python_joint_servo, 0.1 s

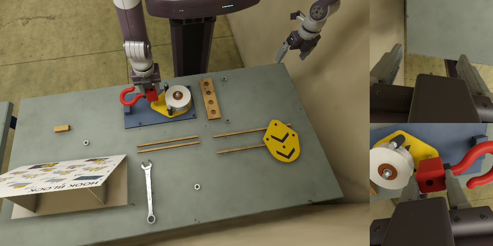R joints 12 15 58 96 1 12 -14, 345 -248 147, 0 1 -100, 1 -100 -1, 45. L joints 35 33 27 123 -9 -3 -27, 280 340 150, 1 0 -100, -1 -100 0, 94. Torso joints 889. Base. Camera 792 -180 816, -39 6 -92, 15 99 0
right.servo_j([0.210, 0.265, 1.004, 1.676, 0.026, 0.201, -0.241])
right.gripper.move(0.045)
left.servo_j([0.611, 0.574, 0.470, 2.140, -0.152, -0.049, -0.465])
left.gripper.move(0.094)
torso.move(0.889)
base.move(0.000, 0.000, 0.000)

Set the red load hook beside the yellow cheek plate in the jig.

right.servo_j([0.201, 0.254, 1.000, 1.686, -0.038, 0.203, -0.170])
right.gripper.move(0.035)
left.servo_j([0.613, 0.576, 0.469, 2.139, -0.155, -0.050, -0.464])
